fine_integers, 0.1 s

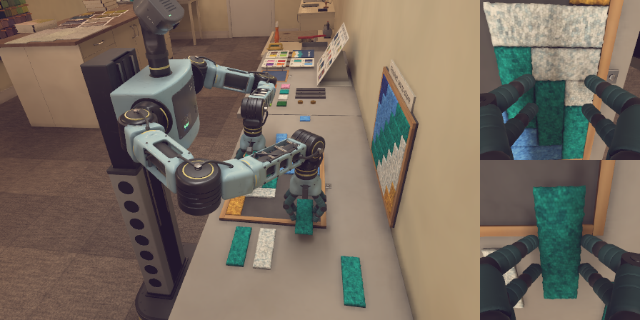R 496 -199 62, 0 0 -100, 100 0 0, 43, tips 19 -30 131, 19 30 131, -19 30 131, -19 -30 131. L 314 19 62, -5 -1 -100, -100 -1 6, 52, tips 19 34 131, 19 -34 131, -19 -34 131, -19 34 131. Base. Camera 495 -942 711, -19 82 -53, 98 18 -7
49648,-19869,6182,22238,22134,15,4314,1864,-2961,13060,1857,2973,13089,-1857,2989,13099,-1857,-2960,13080,31448,1894,6221,22030,-21755,-508,5156,1866,3351,13088,1857,-3425,13128,-1857,-3367,13109,-1857,3390,13098,0,0,0

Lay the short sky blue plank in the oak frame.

48154,-15942,6214,22259,22172,36,2827,1864,-2665,13072,1857,2428,12999,-1857,2430,13011,-1857,-2353,12991,32954,8264,6183,22198,-21734,-516,5190,1866,3371,13090,1857,-3395,13127,-1857,-3343,13107,-1857,3378,13097,-3,7,-1
